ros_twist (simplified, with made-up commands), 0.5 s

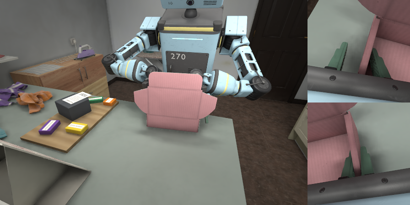R 520 -102 878, 57 7 -82, 12 -99 0, 9. L 498 135 877, 57 27 -77, 23 -96 -17, 45. Base. Camera 1114 113 1305, -83 -27 -49, -31 95 -1

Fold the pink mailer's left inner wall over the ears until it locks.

right_twist: {linear: {x: 0.000, y: 0.000, z: 0.000}, angular: {x: 0.00, y: 0.00, z: 0.00}}
right_gripper: {position: 0.008}
left_twist: {linear: {x: 0.001, y: -0.035, z: 0.029}, angular: {x: -0.39, y: 0.10, z: -0.29}}
left_gripper: {position: 0.045}
cmd_vel: {linear: {x: 0.000, y: 0.000}, angular: {z: 0.000}}
